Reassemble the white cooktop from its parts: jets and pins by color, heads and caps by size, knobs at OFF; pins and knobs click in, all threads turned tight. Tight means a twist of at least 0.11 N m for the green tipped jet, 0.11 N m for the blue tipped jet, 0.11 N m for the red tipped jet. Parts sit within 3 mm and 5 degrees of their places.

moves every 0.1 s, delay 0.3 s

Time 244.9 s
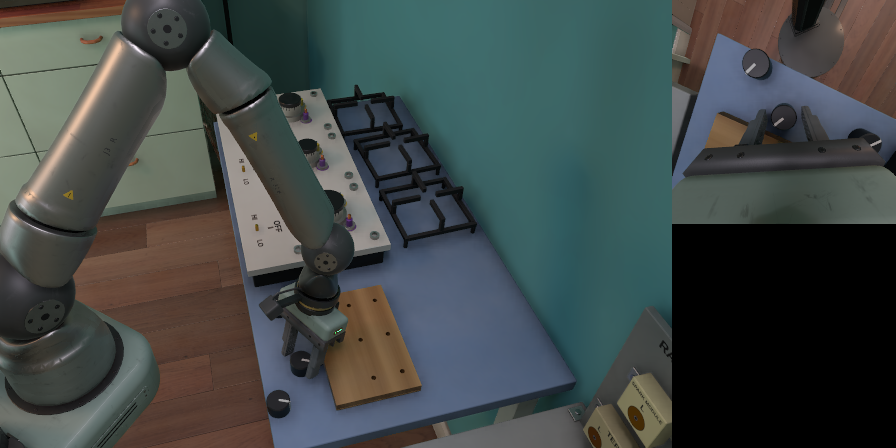C543 R483708388479596479430500572049e450575417

R500500500500500500460
R500500500500500500464
hold
hold
hold
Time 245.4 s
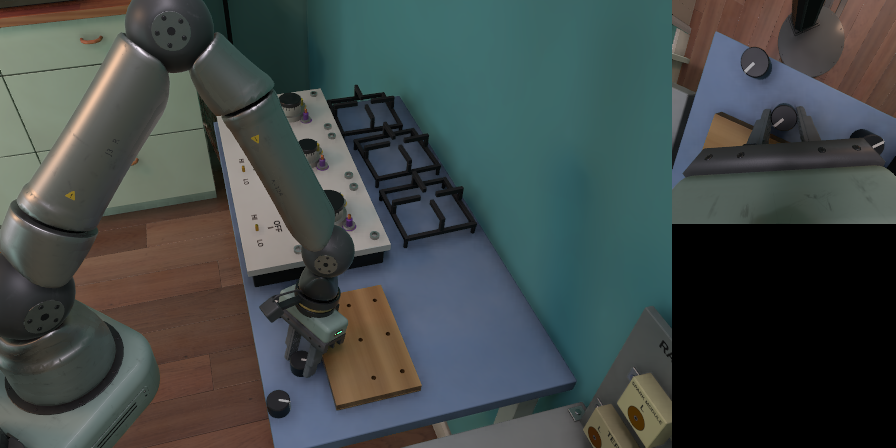C543 R483708388479596480430500572035e450575417

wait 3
R500497500
R499492502500499500500e493496503
R495484514500498500500
R492478527500497500500
R490475532500496500500
R490475533500496500500
R489478534500496500500
R488481536500496500500
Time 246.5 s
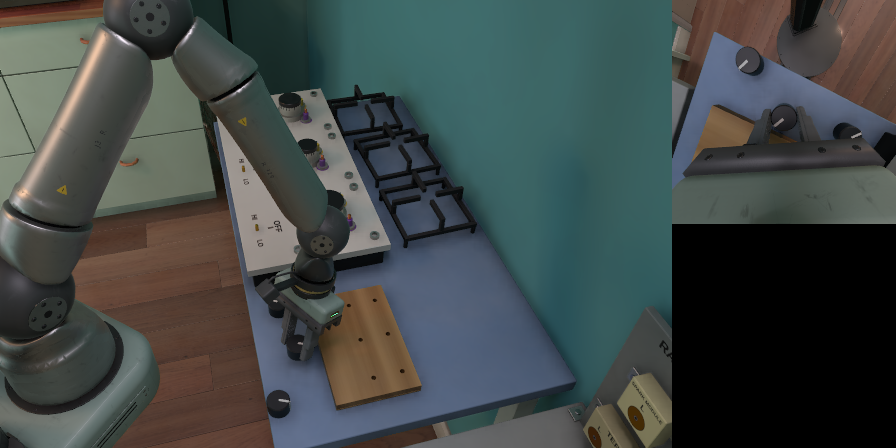C543 R480698398480596479427500568035e438569419

R487484539500496500500
R487488542500495501500
R486492546501495501500
R485494548501495500500
R485495548500494500500
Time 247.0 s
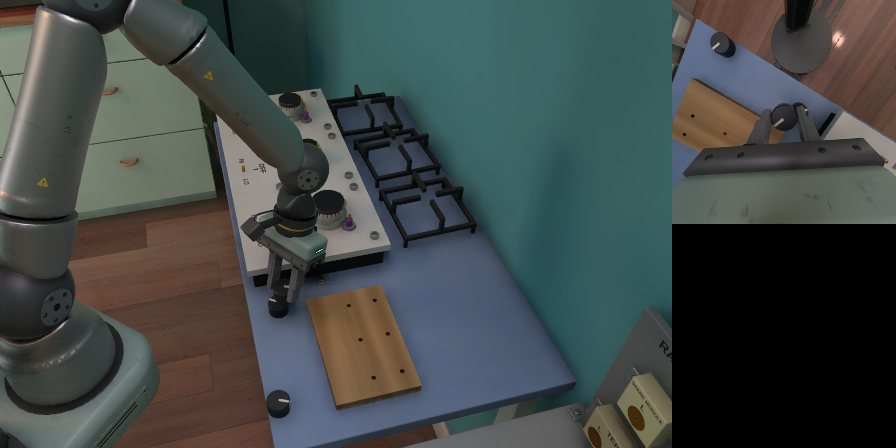C543 R473688419482596477422500562035e425564421

R485496549500494500500e484507516
R485496549500495500500
R484495549500494500500
R485495549501494500500
R485496548501495500500
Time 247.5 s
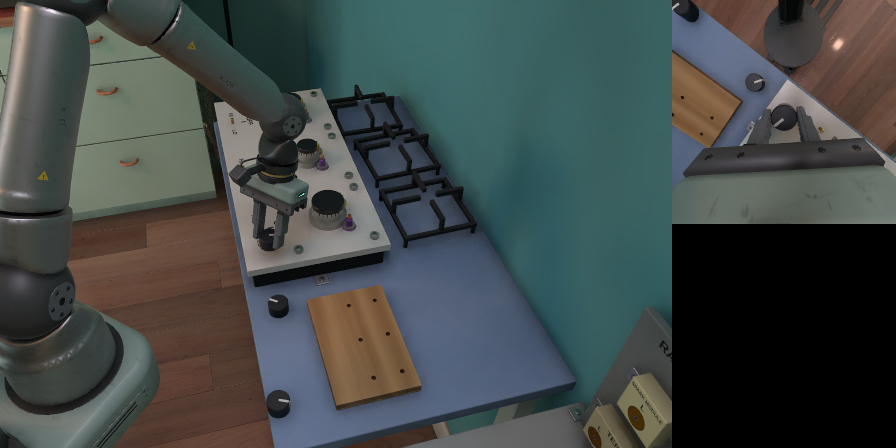C543 R466685444485596475416500554035e416567429

R485496547500495500500
R485497546500494500500
R487499542500495500500
R489500537500496500500
R490503531500496501500
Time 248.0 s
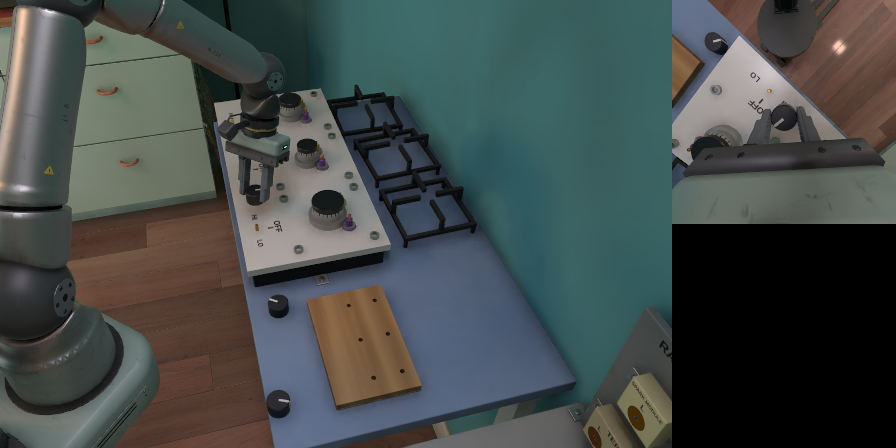C543 R457683471488596474410501545035e411573438

R491505527501497501500
R493507524501498500500
R494508521500498500500
R494508519500497500500e496514513
R494507518
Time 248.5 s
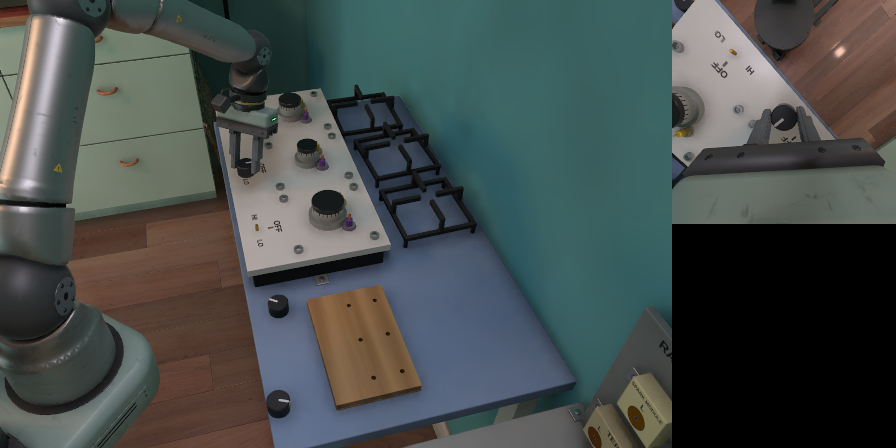C543 R451684490489596473407500538035e410581446

R495505513500498500500
R498503508
hold
hold
hold
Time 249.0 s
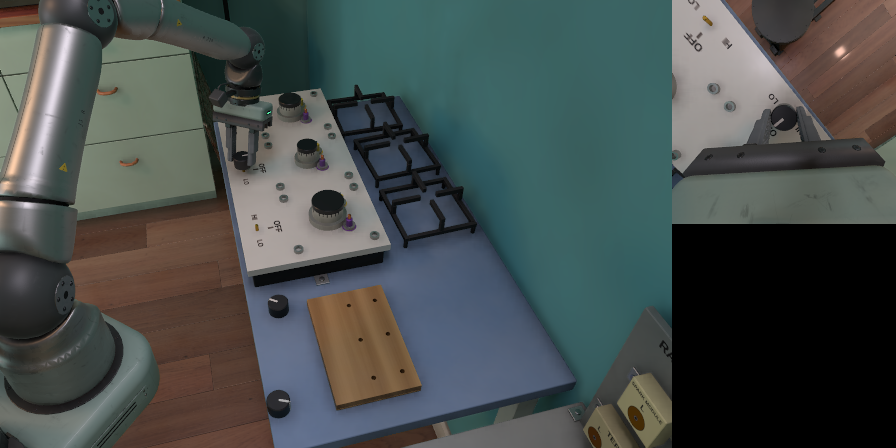C543 R448688499490596472406500534035e409587451

R500500500
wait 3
R500503500
R500505500
R500506500
R500505500
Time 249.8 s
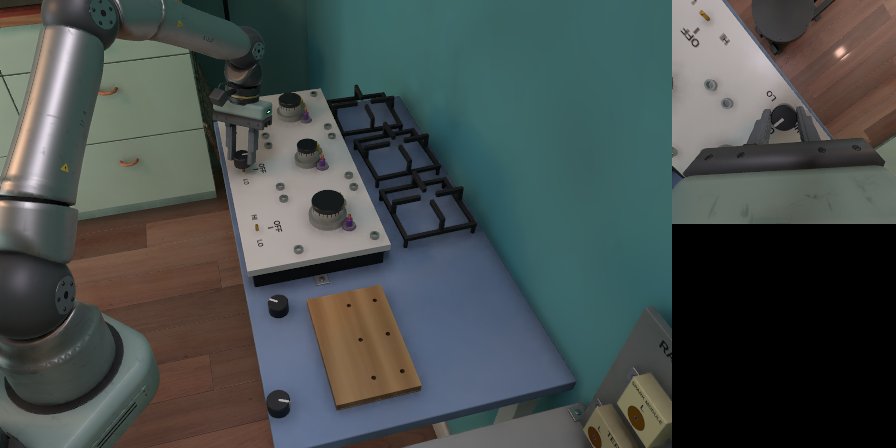C543 R448688500490596472406500534035e410588451

R500503500
hold
hold
R500505500
R500509500
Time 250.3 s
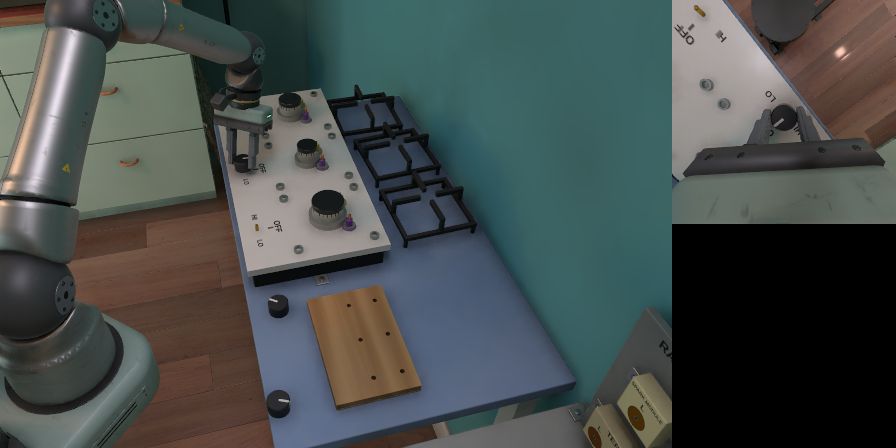C543 R448690500490596472406500534035e410589452

R500507500
hold
hold
R500502500500500500512
hold
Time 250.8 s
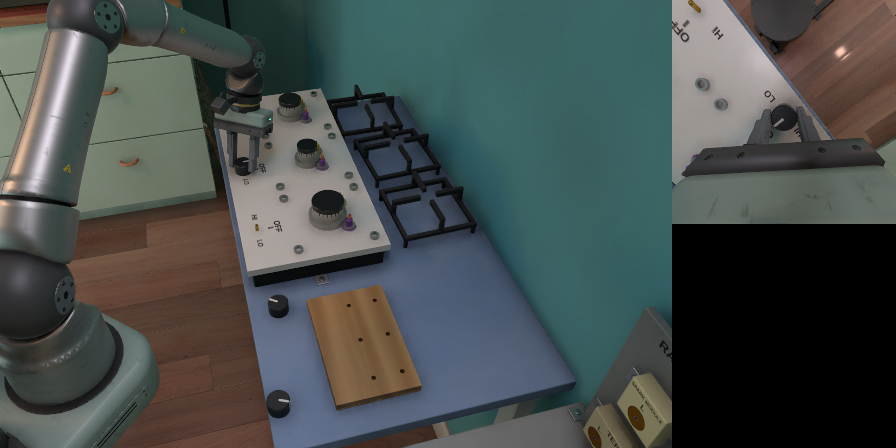C543 R448692500490596472406500534035e410590452

hold
R500500500
R500497500
R500491498
R499486497
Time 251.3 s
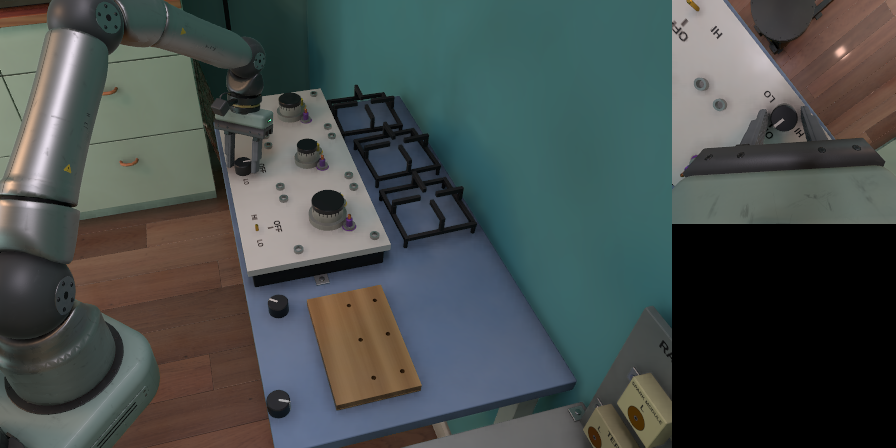C543 R448693500490596472406500534047e410590453

R499486497
R499491498
hold
R500500500
R500501500500500500460
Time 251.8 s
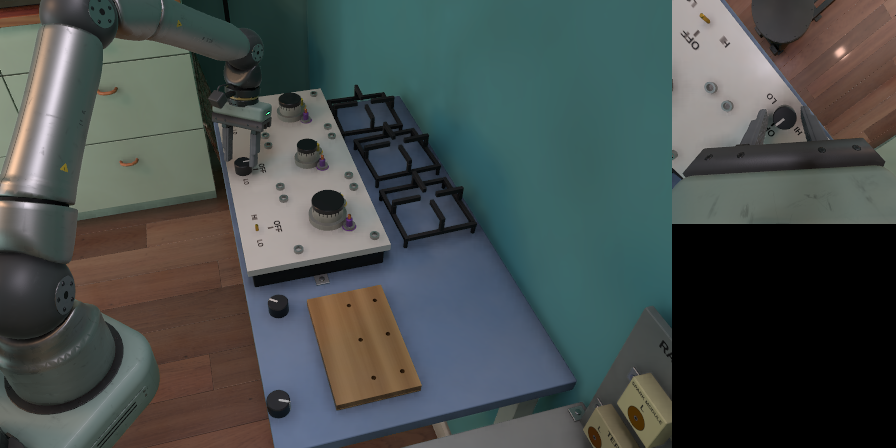C543 R448687498490596473406500534047e409586450

R500500500500500500460
R500500500500500500460
R500500500500500500489
R500501500
R500503500
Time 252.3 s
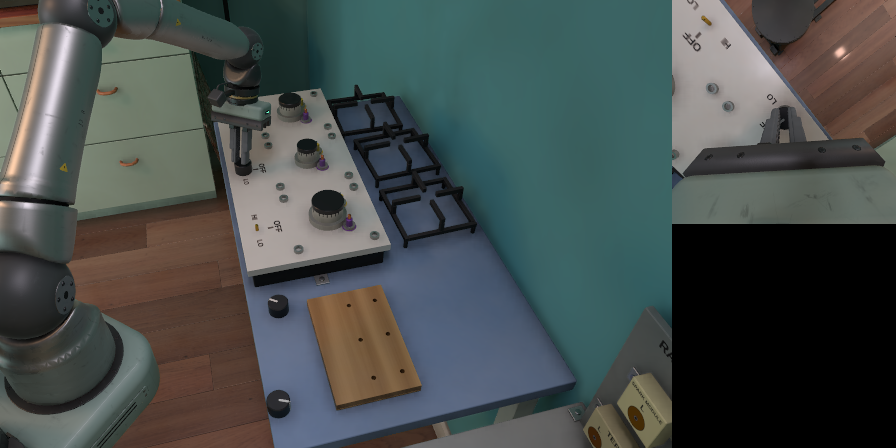C543 R448687498490596472406500534000e409586450

R500505500
R500504500
hold
hold
R500508500
